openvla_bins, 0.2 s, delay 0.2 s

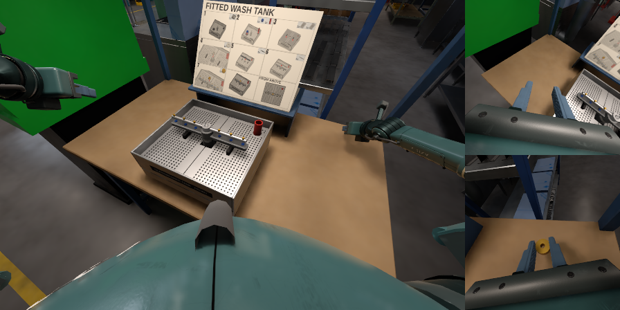R 489 -109 717, 11 -17 98, 99 10 -9, 26. L -370 -149 417, -7 -18 98, 100 -6 6, 40. Base. Head -4 50. Camera 532, 0 -64 -77

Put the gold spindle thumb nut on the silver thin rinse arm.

96 124 104 128 112 108 37 128 128 128 128 128 128 92 128 128 128 128 128
